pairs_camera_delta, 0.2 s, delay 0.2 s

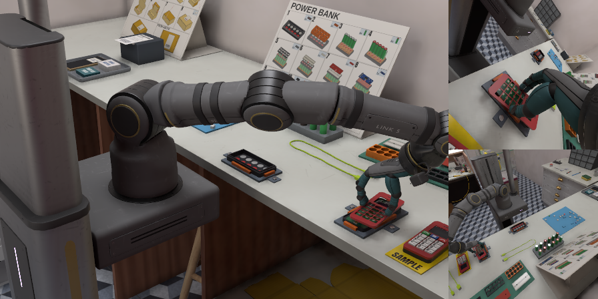R 295 108 1156, -3 89 46, -73 -33 59, 41, tips 13 14 104, 18 66 105, 4 69 105. Base. Camera 640, 0 -90 -44

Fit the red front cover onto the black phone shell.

position x=-1 y=-3 z=+1 rotation rx=+0.0 ry=+0.2 rz=+0.2 grip=-15 thumb thumb_x=+1 thumb_y=+7 thumb_z=-1 index index_x=+0 index_y=-3 index_z=+0 middle middle_x=+0 middle_y=-4 middle_z=-1 | base forward=+0 left=+0 turn_left=+0.0
